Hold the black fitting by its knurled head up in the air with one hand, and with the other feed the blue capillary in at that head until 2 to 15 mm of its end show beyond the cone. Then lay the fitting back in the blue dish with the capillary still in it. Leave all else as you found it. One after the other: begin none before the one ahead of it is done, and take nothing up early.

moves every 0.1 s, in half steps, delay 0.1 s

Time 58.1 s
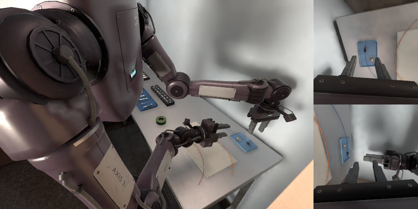C535 R573620370592520533513403520033e485585280 L607627374499600501402500481044e519575393

done
